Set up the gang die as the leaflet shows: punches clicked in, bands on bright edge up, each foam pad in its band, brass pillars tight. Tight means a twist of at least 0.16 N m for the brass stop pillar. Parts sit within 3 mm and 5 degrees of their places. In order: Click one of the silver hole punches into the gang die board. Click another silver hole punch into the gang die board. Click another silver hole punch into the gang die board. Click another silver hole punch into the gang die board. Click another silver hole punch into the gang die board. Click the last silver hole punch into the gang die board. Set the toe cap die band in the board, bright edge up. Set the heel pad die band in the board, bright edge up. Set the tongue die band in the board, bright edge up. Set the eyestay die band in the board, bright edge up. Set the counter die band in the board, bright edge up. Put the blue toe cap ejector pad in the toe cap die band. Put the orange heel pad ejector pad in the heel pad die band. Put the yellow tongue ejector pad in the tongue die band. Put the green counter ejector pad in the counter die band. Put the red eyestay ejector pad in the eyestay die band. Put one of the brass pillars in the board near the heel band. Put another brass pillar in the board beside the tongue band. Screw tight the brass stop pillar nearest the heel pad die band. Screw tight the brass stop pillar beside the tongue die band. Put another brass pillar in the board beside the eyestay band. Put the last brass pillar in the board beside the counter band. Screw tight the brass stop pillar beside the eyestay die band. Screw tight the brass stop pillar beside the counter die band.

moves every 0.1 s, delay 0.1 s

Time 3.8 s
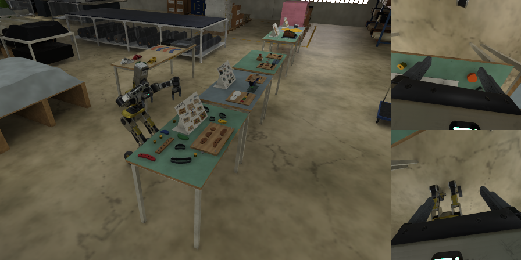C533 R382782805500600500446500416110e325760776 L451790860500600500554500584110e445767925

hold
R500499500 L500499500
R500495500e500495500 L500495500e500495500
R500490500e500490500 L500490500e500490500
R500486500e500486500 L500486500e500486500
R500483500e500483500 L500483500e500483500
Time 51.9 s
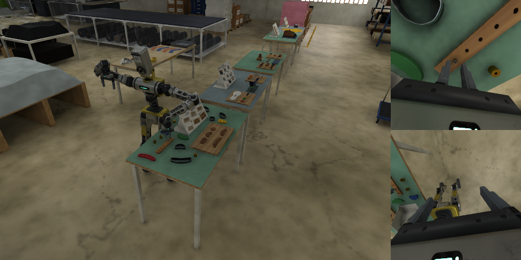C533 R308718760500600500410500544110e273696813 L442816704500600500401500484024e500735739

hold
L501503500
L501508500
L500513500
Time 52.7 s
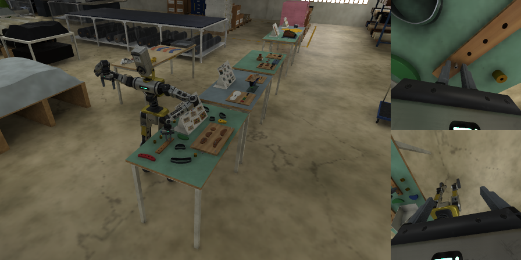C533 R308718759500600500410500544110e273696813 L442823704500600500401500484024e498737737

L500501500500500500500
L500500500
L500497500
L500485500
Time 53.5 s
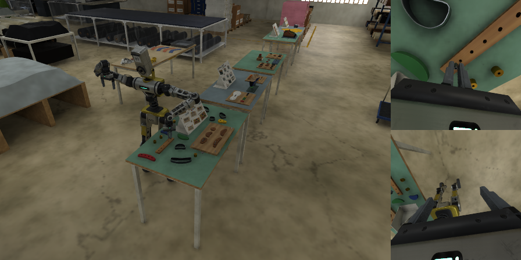C533 R308718760500600500410500544110e273696813 L451812704500600500401500485010e504730745

L559494499
L562498499
L562500499e508484529
L562500499e506490525
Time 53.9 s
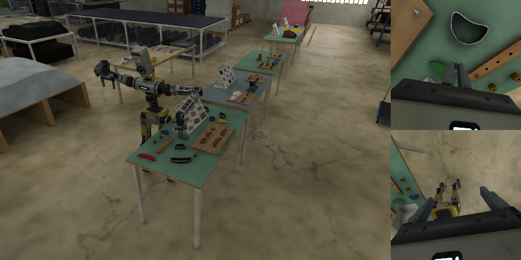C533 R308718760500600500410500544110e273696813 L477811704500600500401500485010e508721759

L562500499
L562500499
L562500500
L561500499
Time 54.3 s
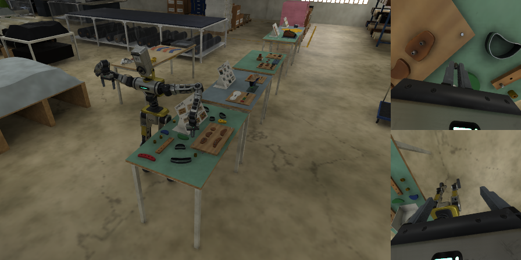C533 R308718760500600500410500544110e273696813 L504811704500600500401500485010e509718765

L561500499
L561500499e501510497
L561500499
L560500499
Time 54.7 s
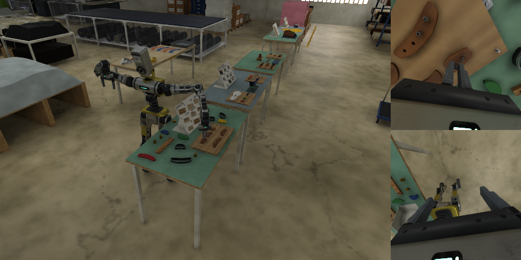C533 R308718760500600500410500544110e273696813 L531811703499600500401499485010e510722763

L557501499
L546504499
L534507500
L519506499
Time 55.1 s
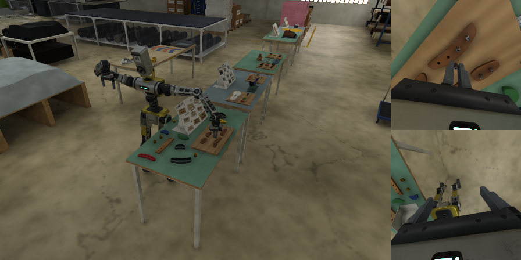C533 R308718760500600500410500544110e273696813 L551812703499600500401499485010e507729753

hold
L501500500
hold
hold
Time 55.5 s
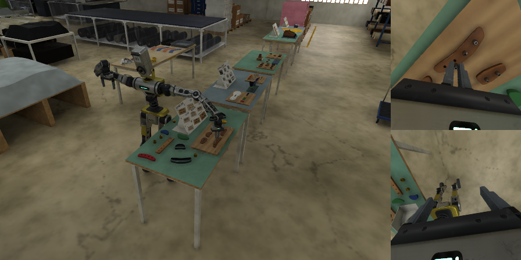C533 R308718760500600500410500544110e273696813 L553813703500600500401500485010e506730751

L500504501
L501508502
L502509501
L502508500
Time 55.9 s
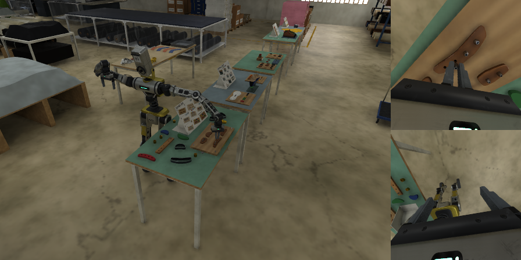C533 R308718760500600500410500544110e273696813 L553815704500600500401500485010e506731749

L500508500
L500508501
L500509500
L500510500
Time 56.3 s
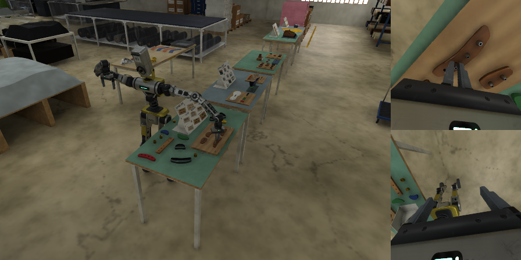C533 R308718760500600500410500544110e273696813 L553819704500600500401500485010e504733747

L500507500
hold
L500502501
L500499501
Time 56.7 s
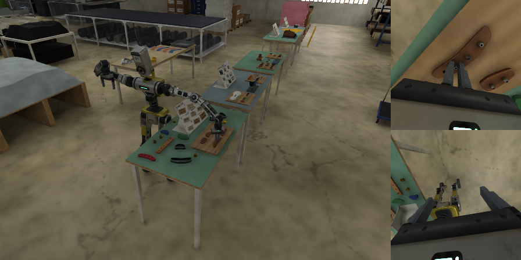C533 R308718760500600500410500544110e273696813 L553820704500600500401500485010e504734746

hold
hold
hold
hold
L500499501500500500514
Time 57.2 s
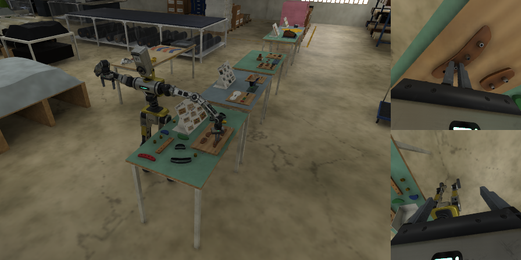C533 R308718759500600500410500544110e273696813 L553820704500600500401500485010e504733747

L500499501500500500512
L500499500
hold
L499494499
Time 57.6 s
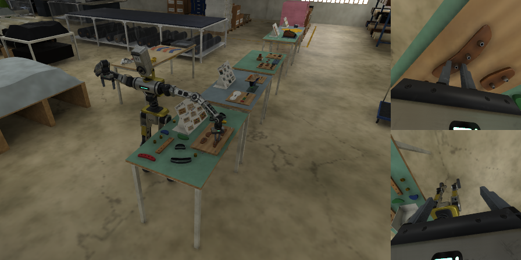C533 R308718760500600500410500544110e273696813 L553819704500600500401500485022e504733747

L499480500
L492476502
L477486503
L463496502500501500505
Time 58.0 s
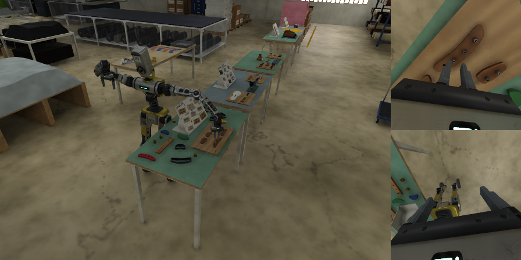C533 R308718760500600500410500544110e273696813 L546812704500600500401500485025e508727756

L452500504
L441500505500501500497
L433501506500502501500
L431501506e500487511
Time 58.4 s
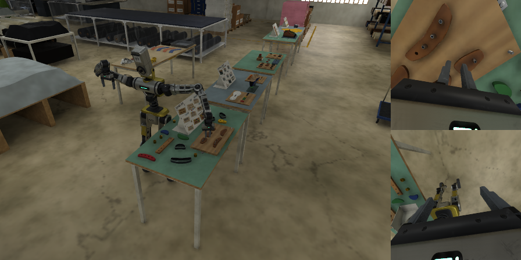C533 R308718760500600500410500544110e273696813 L524812706501600499401501487024e509718765

L431501507501501501500e500493507
L431501506500502501500
L431501506500502501500
L432502507
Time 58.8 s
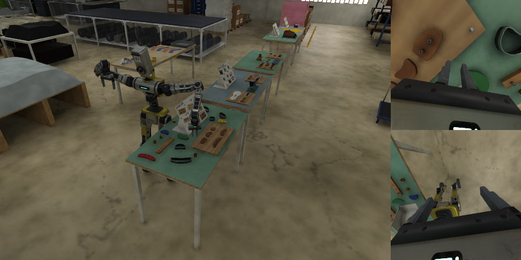C533 R308718760500600500410500544110e273696813 L495812709501600499401501490024e509715766

L432502507501501501500
L432501506
L433501506500501500500
L435502506500502500500
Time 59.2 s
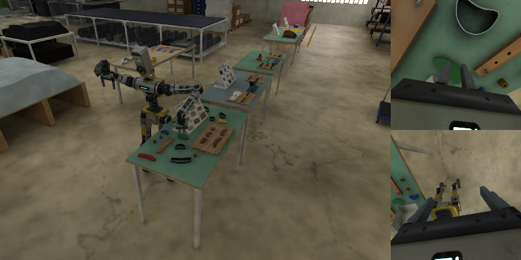C533 R308718760500600500410500544110e273696813 L465813711501600500400501491024e508721756

L444505505
L457510504
L474509503
L490505501
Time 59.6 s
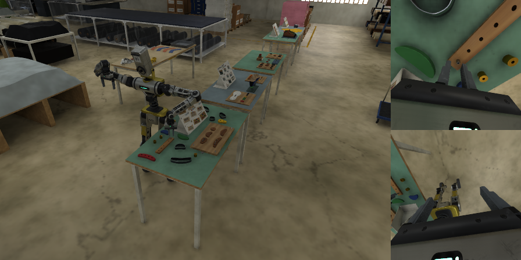C533 R308718759500600500410500544110e273696813 L446816713501600500400500493024e503731745

hold
hold
hold
L502504501500501500500
L503509501
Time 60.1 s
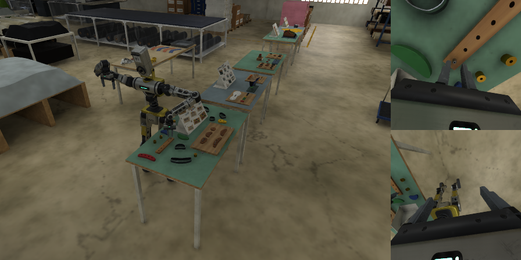C533 R308718760500600500410500544110e273696813 L446816713500600500400500493024e503731745

L502513500
L500515500
L500512501
L500506500500500500476
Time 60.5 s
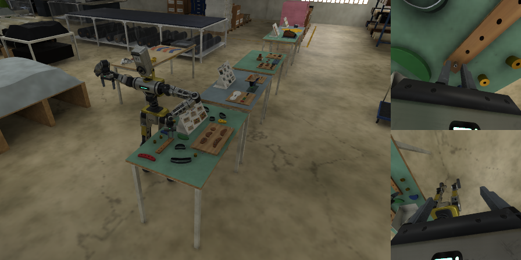C533 R308718759500600500410500544110e273696813 L447822713500600500400500494024e502733743

L500502499
hold
hold
L500498500
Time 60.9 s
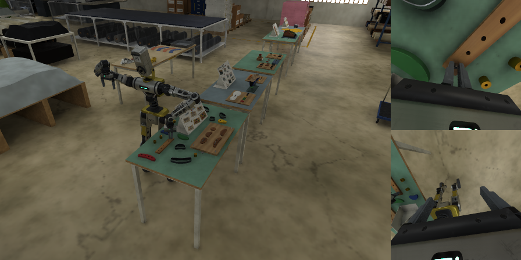C533 R308718760500600500410500544110e273696813 L447823713500600500400500494010e502733743

L500486500
L503473500
L521472499
L540479499e514473533
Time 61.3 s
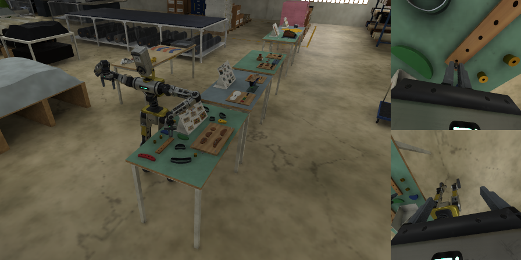C533 R308718760500600500410500544110e273696813 L450814713501600500400501494010e505728748

L553487499e512474538
L559494498
L561498498
L562500498
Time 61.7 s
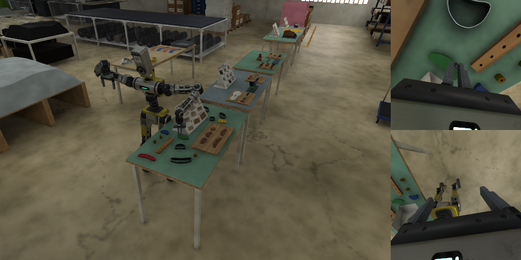C533 R308718760500600500410500544110e273696813 L475810712500600500400500493010e509717763

L562500498
L562500499e502495517
L562500499
L562500498
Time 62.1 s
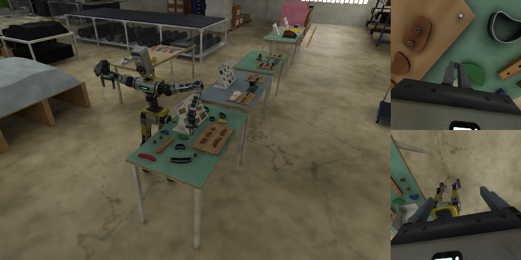C533 R308718760500600500410500544110e273696813 L502811712500600500400500493010e509714770

L562500498
L562500498
L562500498e502514495
L561500498e502519491
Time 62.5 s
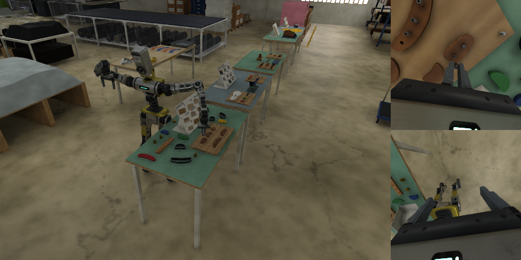C533 R308718760500600500410500544110e273696813 L529810711500600500400500493010e510717769

L558500498
L554501498
L546504499
L535507499
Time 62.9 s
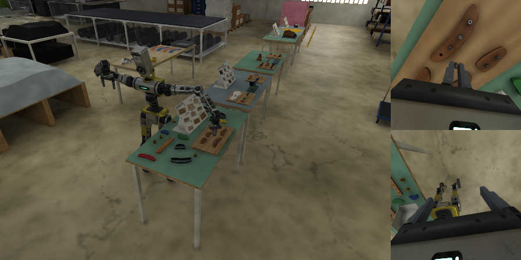C533 R308718760500600500410500544110e273696813 L552811711499600500400499493010e509726760

L521506499
L509502499
L502500500
hold
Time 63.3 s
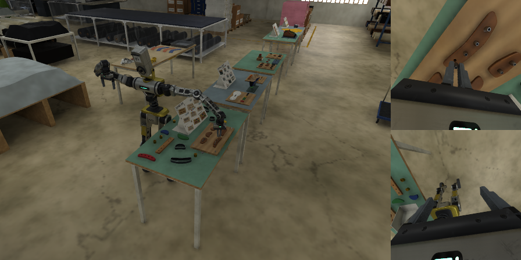C533 R308718760500600500410500544110e273696813 L558813710500600500400500494010e508730755

hold
L500504501
L501508502
L501509501
L501508500
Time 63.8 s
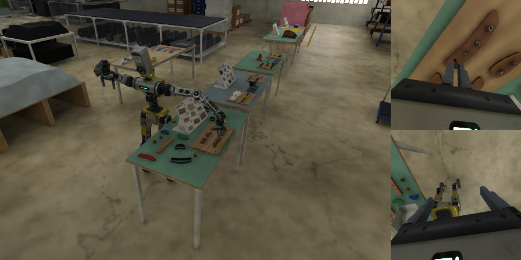C533 R308718760500600500410500544110e273696813 L558815711500600500400500493010e507731753

L500508500
L500508500
L500509500
L500510500
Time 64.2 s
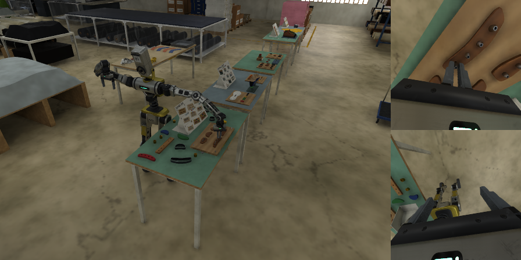C533 R308718760500600500410500544110e273696813 L558818711500600500400500493010e506733750

L500507500
hold
L499504501
L499501501
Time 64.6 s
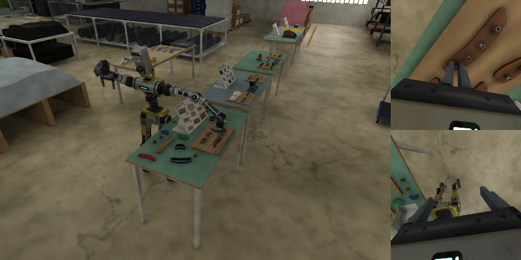C533 R308718760500600500410500544110e273696813 L558819711500600500400500493010e505733749

L499500501
hold
hold
L499500501500500500515
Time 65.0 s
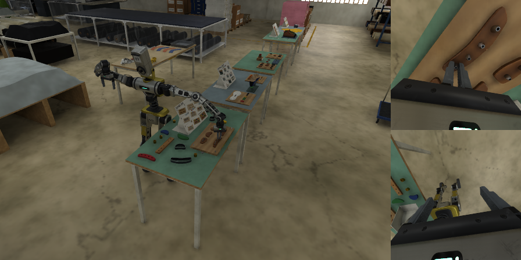C533 R308718759500600500410500544110e273696813 L558819711500600500400500493010e506733750

L499500501500500500512
hold
hold
L500496500
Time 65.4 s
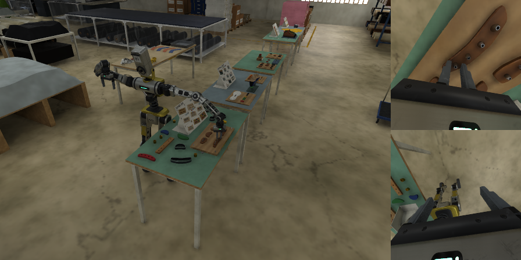C533 R308718760500600500410500544110e273696813 L558819711500600500400500493022e506733750

L500483500500500501500
L494476499501503501500
L476484494501512500500
L458495487500522500540
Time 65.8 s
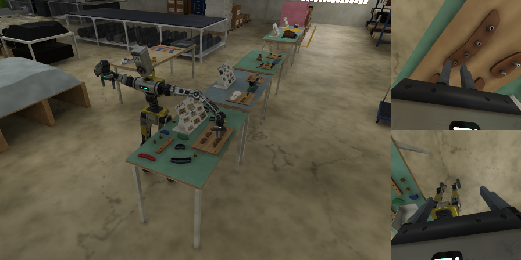C533 R308718760500600500410500544110e273696813 L553812710500600501400500501022e508728757

L446499483499529500540
L439500483499532500527
L435501483500533500500
L434501482501534501500
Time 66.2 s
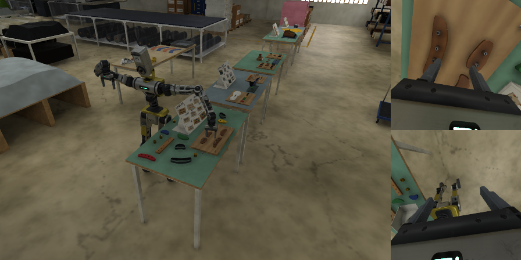C533 R308718760500600500410500544110e273696813 L532812703501600499408501540067e509722763

L434501482501534501500
L435502482500534501500
L435502482500534501500
L435501482500533501500
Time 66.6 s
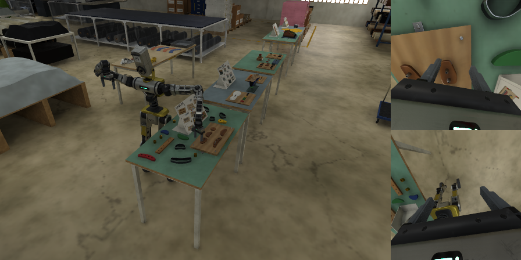C533 R308718760500600500410500544110e273696813 L503812695500600500441500580067e508723757

L436501482500533500500
L439502483500532500500
L450507486500526501500
L464511490500518501500
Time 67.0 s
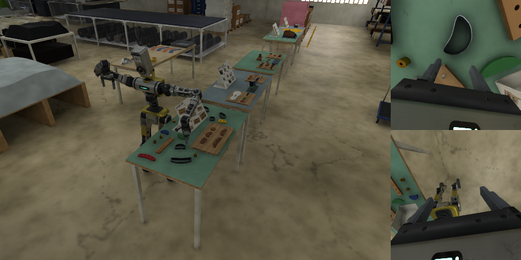C533 R308718760500600500410500544110e273696813 L476813688500600500485500599067e504730746

L481508495500510500500
L494503499
hold
hold
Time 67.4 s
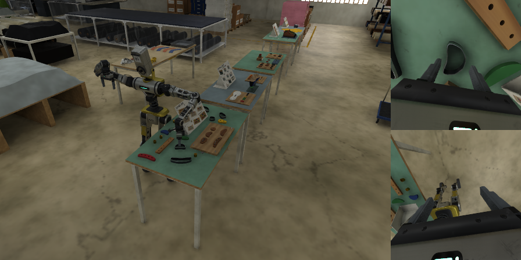C533 R308718760500600500410500544110e273696813 L469816686500600500498500600067e502732743

L502507500
L503515500
L502522500
L501524500
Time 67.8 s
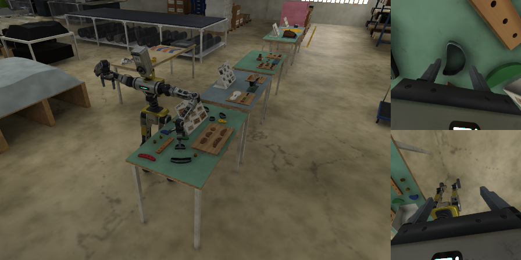C533 R308718760500600500410500544110e273696813 L470820686500600500498500600067e502734742

L501517500
L500508500500500500480
hold
hold
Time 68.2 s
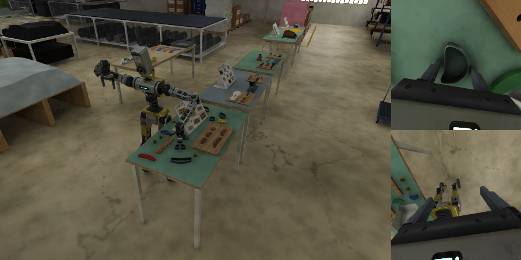C533 R308718760500600500410500544110e273696813 L470827686500600500498500600055e501735740

hold
L500497500
L500485500
L500472496500497500490
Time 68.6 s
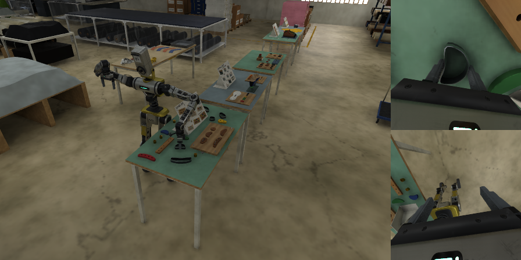C533 R308718759500600500410500544110e273696813 L470822686500600500497500600055e501734741

L502469478500484500500
L503474458500470500500
L504479443500461500500
L504483440500459500500e470513464
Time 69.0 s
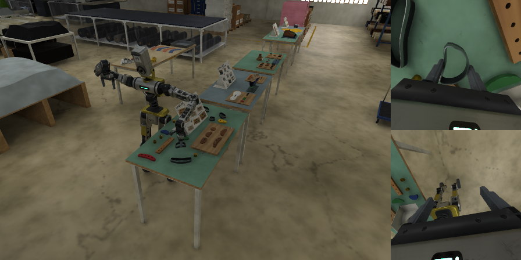C533 R308718759500600500410500544110e273696813 L472813670500600500460499592055e496737735

L504487449499464500500
L503490460499472499500
L502495479499485499500
L501498493499495499500
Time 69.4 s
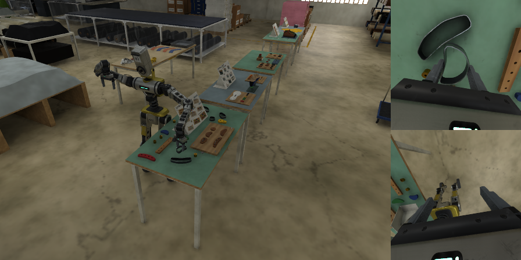C533 R308718759500600500410500544110e273696813 L473809653499600500427499568055e485740723

hold
hold
B499500500
B491500504
